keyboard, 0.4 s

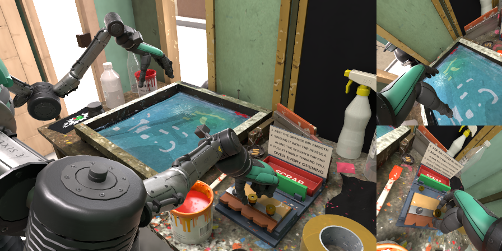R 119 518 522, -2 100 0, 89 2 46, 14, tips 16 27 124, 17 67 125, 7 45 63, -10 43 55, -22 42 51. L -132 362 929, 0 100 0, -81 0 -59, 96, tips 15 12 123, 21 -106 124, 4 -106 125, -13 -107 122, -28 -104 102. Base. Camera 597, -3 51 86, 100 7 0

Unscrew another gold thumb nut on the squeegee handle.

R> d2 w1 k1 e47 z2 thumb 0 -2 0 index -1 2 0 middle 0 0 6 ring 0 -2 6 little 1 -2 5
